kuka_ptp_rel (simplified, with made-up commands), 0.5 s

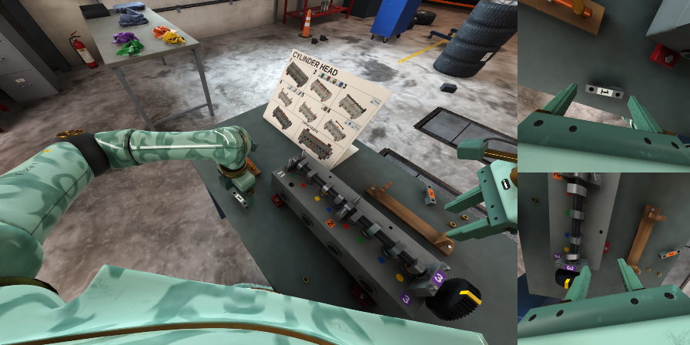R joints 117 85 -101 138 137 -117 22, 307 -338 217, 0 0 -100, 94 -34 0, 50. L joints 73 34 -86 113 103 -109 -104, 397 114 53, 1 0 -100, -61 -79 0, 92. Torso joints 352. Base. Camera 134 11 530, 59 9 -80, 15 -99 0

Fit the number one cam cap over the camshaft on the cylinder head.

L: PTP_REL {A1 -3.94, A2 -0.75, A3 -1.02, A4 -1.89, A5 -5.44, A6 2.24, A7 -1.69}
